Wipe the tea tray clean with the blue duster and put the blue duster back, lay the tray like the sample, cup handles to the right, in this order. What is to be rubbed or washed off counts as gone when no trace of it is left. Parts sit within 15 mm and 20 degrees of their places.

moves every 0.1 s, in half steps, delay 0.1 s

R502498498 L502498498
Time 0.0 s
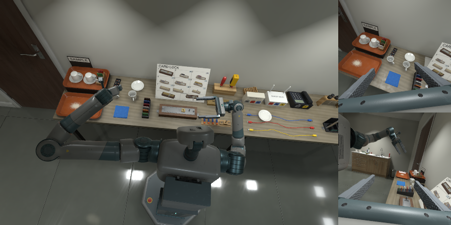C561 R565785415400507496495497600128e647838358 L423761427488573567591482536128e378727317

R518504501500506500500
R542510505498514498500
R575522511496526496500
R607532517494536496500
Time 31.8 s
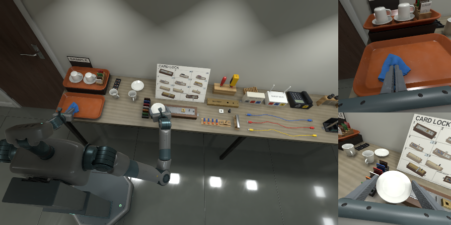C561 R498828438481557580597500524109e507830310 L334852442505562578600500494005e257837355

L604494489
L574470491
L551442495
L547418496
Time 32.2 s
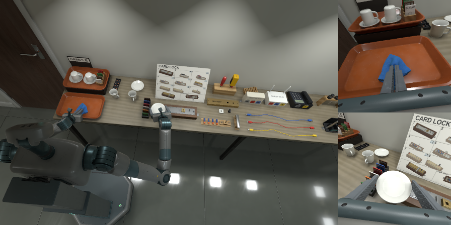C561 R498828438480557580597500524109e507830310 L348849440505563578600500494005e272843362

L555414493
L557430493e587502558
L547448494e573502544
L529470496e547502524
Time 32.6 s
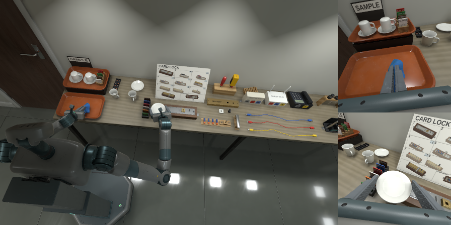C561 R498828438480557580597500524109e507830310 L356838440505563578600500494005e284843372

hold
hold
hold
hold
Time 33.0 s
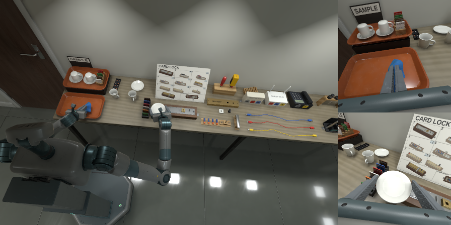C561 R498828438480557580597500524109e507830310 L358836440505563578600500494005e287843373

hold
hold
hold
L498500500
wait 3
L520490501500508500500
L548480504500518500500
L586468509500530500500
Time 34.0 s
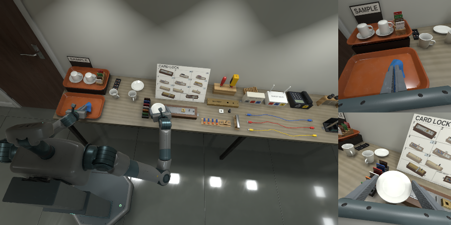C561 R498828438480557580597500524109e507830310 L359836440506563577600500492005e288843374

L613462513500540500500e549478555
L631460513500546500500e557476558
L642464512500550500500e559474558
L646472509500550498500e558472554
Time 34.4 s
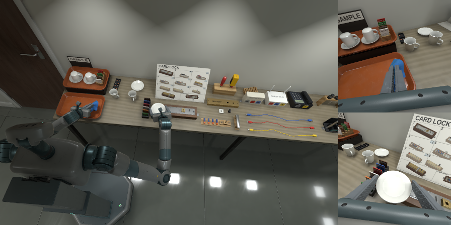C561 R498828438480557580597500524109e507830310 L377830442522563574596500472005e297839383

L651482505500552498500e554474549
L651498501500552498500e551476541
L651512499500552498500e548480532
L644530496500550498500e541484523
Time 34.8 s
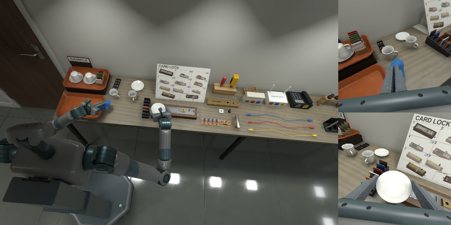C561 R498828438480557580597500524109e507830310 L400828444541563566585500447005e306835390

L634546493500550498500e532488516
L610556492500548498500
L582560488500542498500e491482519
L550560490500532498500e473478521
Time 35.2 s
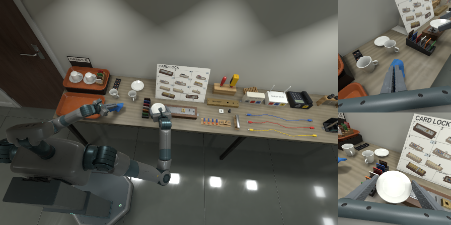C561 R498828438480557580597500524109e507830310 L421835443556563553568500427005e310833393

L525562493500520498500e468486512
L509566495500512498500e472500496
L501570496e480514483
L498562498e487518478
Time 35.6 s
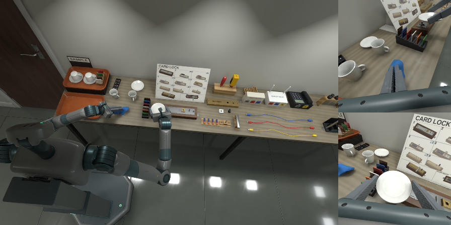C561 R498828438480557580597500524109e507830310 L426845442562563546560500420005e305832394

L498550498
L498532498
hold
hold
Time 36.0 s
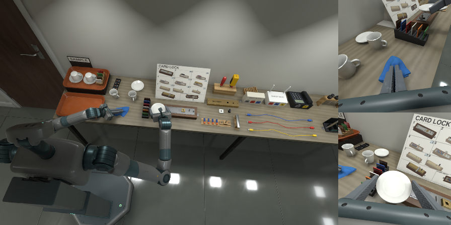C561 R498828438480557580597500524109e507830310 L426853442563563546559500419005e304834391

hold
hold
L496506499500500502540
L496506499500500502540
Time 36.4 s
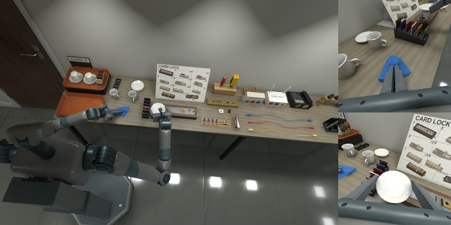C561 R498828438480557580597500524109e507830310 L426853442563562546559500419010e304834391

L496504499500500502540
L498504498500500502519
hold
hold
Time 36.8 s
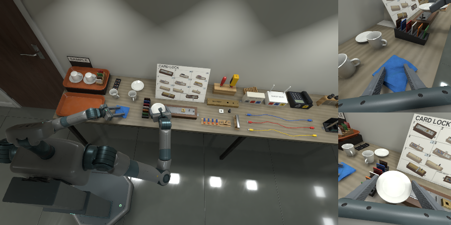C561 R498828438480557580597500524109e507830310 L426853442563562546559500419059e304834391

R486496500500496500500 L495494495
R464492501500492500500 L487476490
R441488504500486500500 L479460489500496502500
R427486505500484500500 L473450492500492500500
R408484506500478500500 L458442499500484500500e494496503
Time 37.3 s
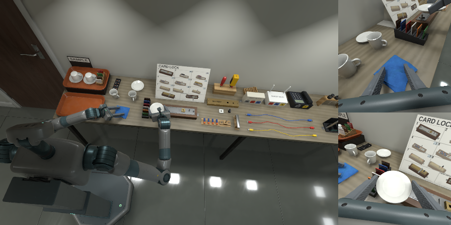C561 R493828439477557579596500528109e508830312 L424850441562563547560500420060e303833392

R386480509500472500500 L436430508500476500500e490498501
R365480513500468500500 L413420517500470500500
R349480513500464500500 L396412525500468500500
R341480514502462500500 L385412530500470500500
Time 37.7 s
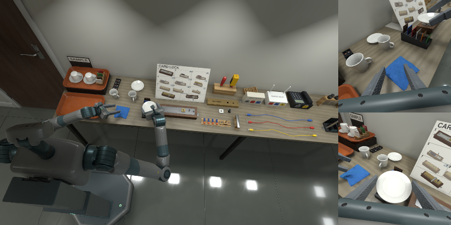C561 R476825441466558574591500541109e508830320 L414839443556563554569500428060e300832393

R339482513502462500500e475512585 L379412531500472500500e449472520
R337484511500464500500 L377414531500474500500e445468519
R337486511500464500500 L377416531500476500500e441466519
R337488511500466500500 L375418530500478500500e435460518
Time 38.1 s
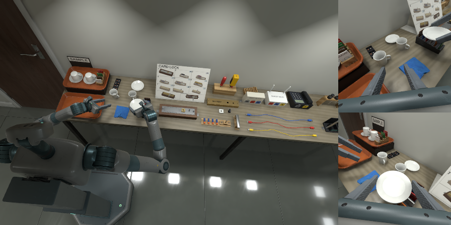C561 R451823443452558566581500558109e503832333 L396826448548563561579500439060e291827396

R337492511500466502500 L375418532502480500500e429456517
R339496510500468500500 L373422530500482500500e424452514
R339498510502468500500 L371422530500484500500e418450510
R339502510502470500500 L371424528500486500500e415448505
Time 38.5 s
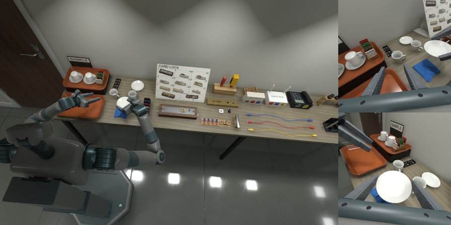C561 R426823445441558557570500572109e494835348 L377814453541563566585500447060e280820398

R339504510500470500500 L372426526500486500500e411446499
R339508510500472500500 L370426526502488500500e408444492
R341510510500472500500 L370428524502488500500e405442486
R342514508500474500500 L368430521502490500500e402442477
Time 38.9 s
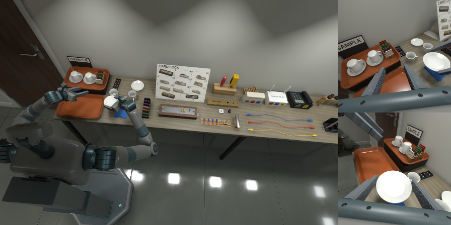C561 R401824447433558547557500582109e481837361 L357802457536563569589500454060e265812397

R343514510500476500500 L368430519500492500500e403442471
R346516508502476500500 L367432517500494500500e400442461
R346520508502476500500 L367436515500494500500e401444453
R346522508502476502500 L369438511e406444448
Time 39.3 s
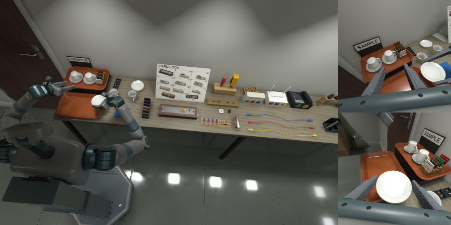C561 R377827449427558537546500589109e465838371 L336792461533562571591500458060e250803392

R348526509500476502500 L376442510e412448444
R350528509500476500500 L390448506500496500500
R350530509500478500500 L411460505
R352532507500478500500 L431468501
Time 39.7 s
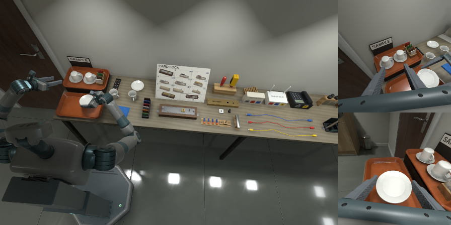C561 R352831451423558527533500594109e449837379 L317784463532562571591499459060e237795383

R352534507502476500500e392480537 L445476501
R358538506502474500500e395476535 L462480499502500500500
R368538505502474500500e399470535 L478486499
R393536502500474500500
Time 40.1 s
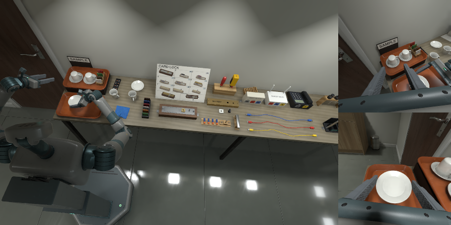C561 R329837452420558517520500598109e433834385 L308780463532562572592499460060e232791379

R425528500500476500500
R456520498500482500500
hold
R492500497500494502500
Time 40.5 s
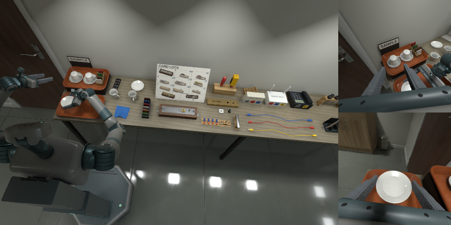C561 R317842453419558507508500600109e425830388 L307780463532562572592500460060e232791379

hold
hold
R502498498
hold
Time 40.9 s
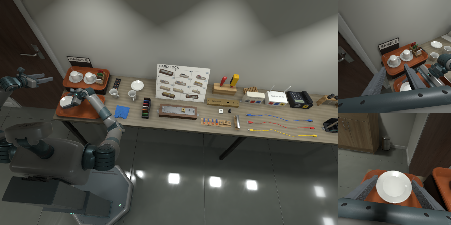C561 R316842453418557505506500600109e425830389 L307780463532562572592500460060e232791379

hold
hold
R504498499 L504496497
L506496497
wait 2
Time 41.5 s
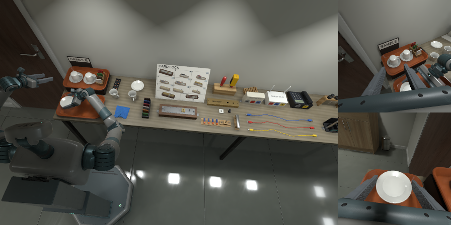C561 R316842453418557505506500600109e425830389 L308780463532562572592500460060e232791379

hold
R502496496
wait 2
R502510498
R502526498
R502538498
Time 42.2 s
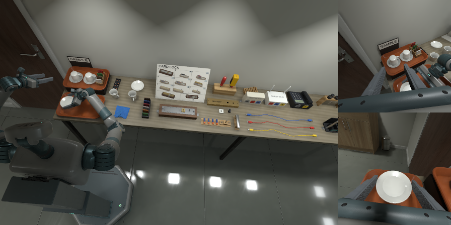C561 R316843453418557505506500600109e426830388 L308779463532562572592500460060e232791379

R502542498
R502538498
R502534498
R502524498
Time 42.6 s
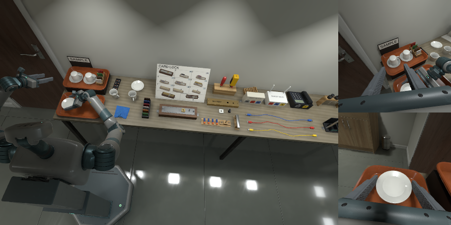C561 R316850453418557505506500600109e426832387 L308779463532562572592500460060e232791379

hold
hold
hold
R501500496500500500516 L502498496500500500534
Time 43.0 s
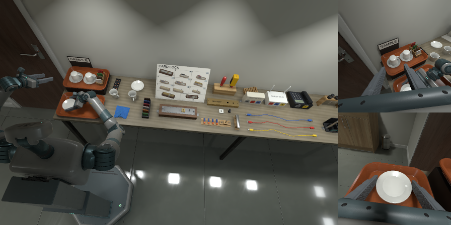C561 R316852453418557505506500600109e426832386 L308779463532562572592500460060e232791379

hold
hold
hold
R502496498 L502498498
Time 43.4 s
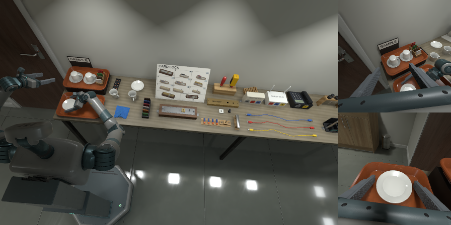C561 R316852452418557505506500600125e426832386 L308779463532562572592499460094e232791379

R508482499 L516502500
R516466498 L536508505500502500500
R527456495e515496506 L555514509500504500500e540526535
R537454491500500498500e522498505 L573520511502508500500e549532543
R561456482 L595526514502510500500e562540550
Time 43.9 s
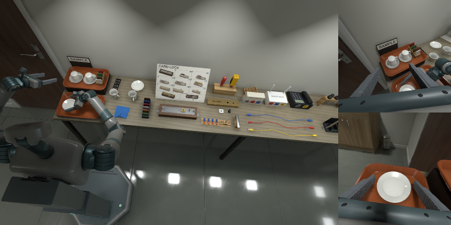C561 R319848452418557505506500600125e428832387 L313781464533562571591499459094e236794384

R584454471499502496500 L617534517504514499500e576544554
R608456460499502496500 L635538519504514499500e589550560
R623462451499502496500 L647540519504516499500e597550559
R632468446499502496500 L651540515504514497500e604550556
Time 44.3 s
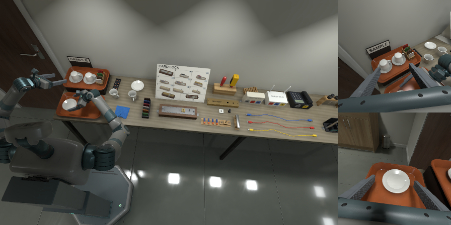C561 R331841448420559506508500600125e440834384 L330787467538561570588500453094e249801393

R634472445 L652540512504514497500e606548550
R636476443499502496500 L652542510504514497500e609546544
R636480443498504498500 L650542509504512499500e610544540
R637484441498504498500 L652542508504512499500e612540537
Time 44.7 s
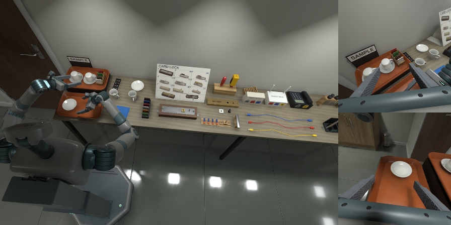C561 R352837440421561507509500600125e457836378 L354794470544559568584499446094e266808400

R637488441498506498500 L653542506504510499500e613538531
R637490439499506496500 L653540504502510496500e614536525
R637492439499506496500 L651542503502510496500e614534521
R637496441499508496500 L649542501502510496500e613532515
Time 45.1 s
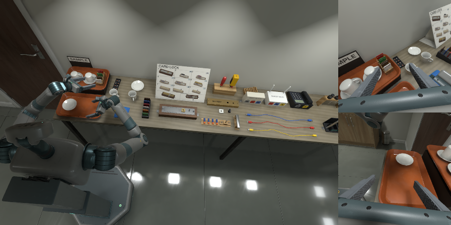C561 R373835431422562510513501599125e474837367 L377800472548557566581499441094e283814405

R637500441499510496500 L647544501504510499500e612530510
R635502441499512496500 L647544501504508499500e612526506
R635504441501512496500 L647548499504508499500e611524502
R633506441501514496500 L645550499504508497500e609522496
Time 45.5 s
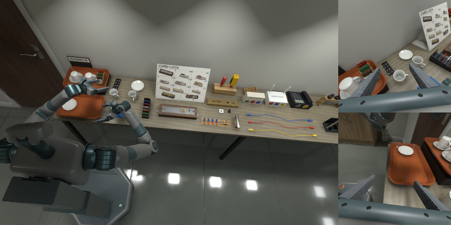C561 R395835423424564514519501598125e492835352 L401808472552556564578499437094e301818406

R633510441499518496500 L643552498504508497500e606520491
R631516440499522496500 L641554500504508497500e604516489
R631520440499524496500 L639558502504508497500e603514487
R627526440499528496500 L623558504504508497500e589512485
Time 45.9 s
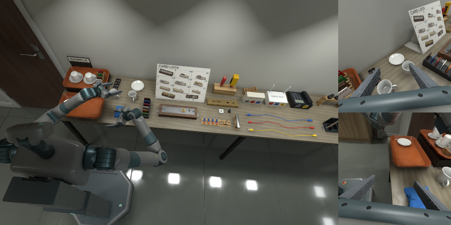C561 R416838414427565522529501596125e507829331 L424816473556554563575500434094e318821405

R623528441499530494500 L600556505502508496500e572510485
R605528449499530494500 L570548507502506496500
R584524460499526494500 L545540508
R562520470499520496500 L525528507502502498500
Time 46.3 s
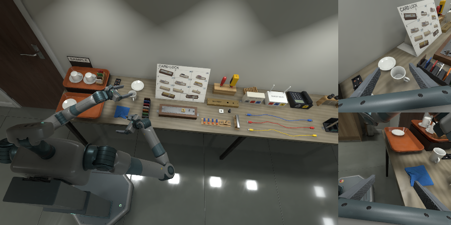C561 R435842405433567532544500590125e516822309 L439825474559552562573500431094e327822403

R547518476499516496500
R532512484
hold
hold
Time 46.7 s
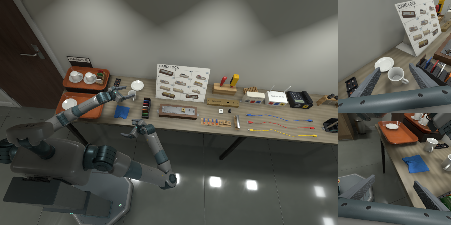C561 R442845402437568537551500586125e517819300 L442828475559552562572500431094e328823402

R500500498500502500500
hold
R498498498
hold
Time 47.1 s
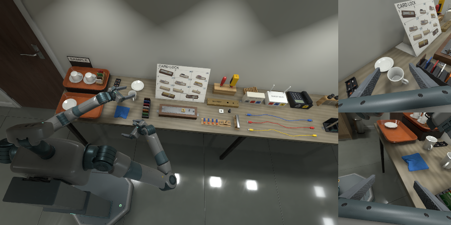C561 R443845402437568538552500585125e516819300 L442828475559552562572500431094e328823402

hold
R496498498 L496498498
R494498499 L494498499
L492498499
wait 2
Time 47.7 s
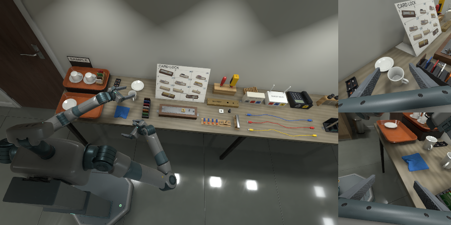C561 R443845402438568538552500585125e516819300 L441828475559552562572500431094e328823402

L498496498
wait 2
L505518505
L513542512
L518560518
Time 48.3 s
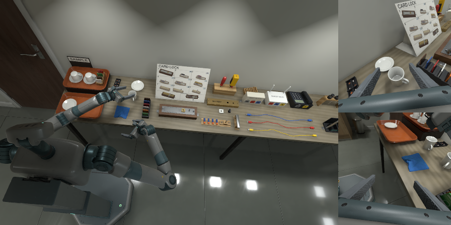C561 R443845402438568538552500585125e516819300 L442829475559552562572500431094e328823402

L520564521
L518556518
L514546514e520508486
L509528507
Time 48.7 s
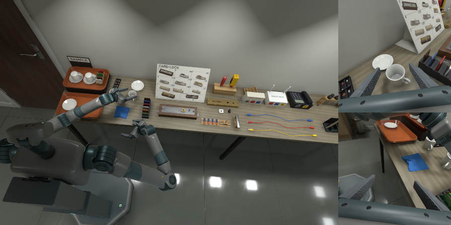C561 R443845402438568538552500585125e516819300 L445839478559552562572500431094e331824400

hold
hold
hold
hold
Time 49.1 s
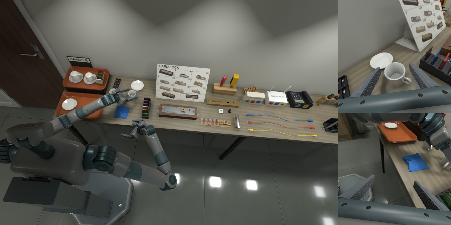C561 R443845402438568538552500585125e516819300 L446842479559552562572500431094e332825399

R498498498500500500460 L498498498500500500460
L498498498500500500460
L498498498500500500460
L498498498500500500490
R493490505495500505500 L498484498500500500490
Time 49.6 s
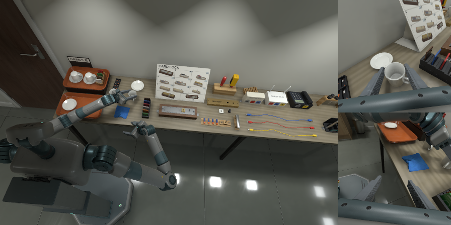C561 R443845402437568538552500585085e516819300 L446842479559552562572500431064e332825399

R484480514488502515500 L496462498500498498490
R475468525481504526500 L496440499502496496500
R468460528474506533500 L492430499503492492500
R466456530469508538500 L487422494508486487500e505510491
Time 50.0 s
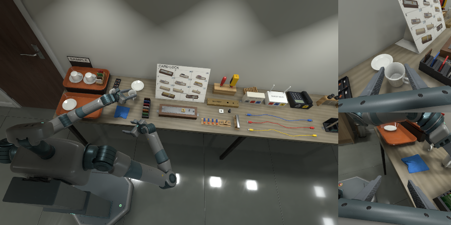C561 R440842404432565534553510584085e516821306 L446837479559551563573500432064e332823401

R466454532469508540500 L479416489510482481500e505526476
R466454532467508540500 L466408482514478474500e501542462
R465452534469508540500 L451398474518474470500e494550451
R465450536469508540500 L434392465520472466500e488558440
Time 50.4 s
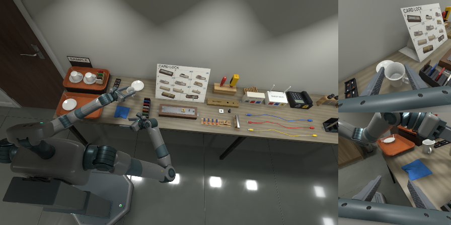C561 R436836409421555527551536578085e514824315 L443824478557542570579495439064e332828396

R463448538468508542500 L419390457523472465500e482562433
R463446540466508542500 L405392451525474463500e475564426
R462446542467508540500 L396394448525476461500
R462444544467508540500 L390396447527478461500
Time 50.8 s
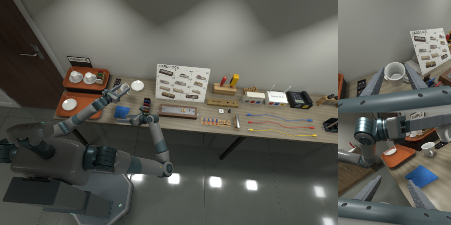C561 R430828415411540522543560567085e510828324 L431808471553523582585486449064e328838386

R462442545469508540500 L386398449527482461500
R460440547469508540500 L384400449527486463500
R459438549469508540500 L381402452527490461500e444542434
R459438551469508540500 L381400454529494461500e439538438
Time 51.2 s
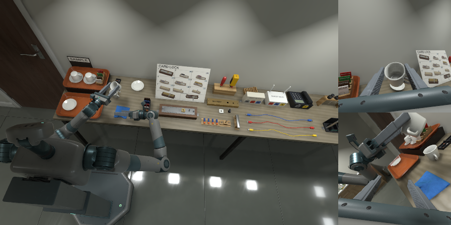C561 R424819423405524520531579553085e504832332 L414792464547501588586475455064e320845375

R457436551466508542500 L378400460529498459500e437532441
R457434553466508542500 L382400465527502459500e436524449
R456434557466508542500 L389402472527506459500e439518458
R456432559469508540500 L402412477523508463500
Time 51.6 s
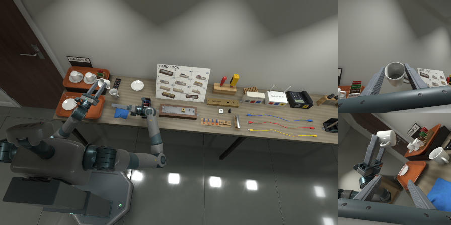C561 R418810431402506521513592537085e497835339 L395777458544479587579464451064e310850367

R456430561469510540500 L419428484520508468500
R456428561469510540500 L437442488515506474500
R454428563467508540500e440524547 L451456492510506481500
R454428563466508542500 L463466493508504487500
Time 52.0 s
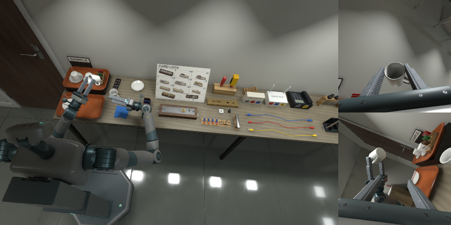C561 R411799441404488526494598520085e489839347 L383766456543463582570457444064e304851364

R453426567466508542500 L476478495
R453426567469508540500
R453426567469508540500
R456430563471508537500 L498496498500500498500
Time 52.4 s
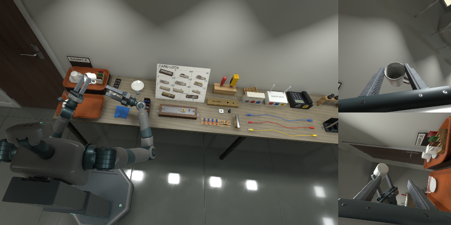C561 R404788452409473533472596503085e480841354 L379763455542459581568455442064e302850365

R461438555474508533500
R466448548479506525500
R471458539486504518500
R478468529490504513500
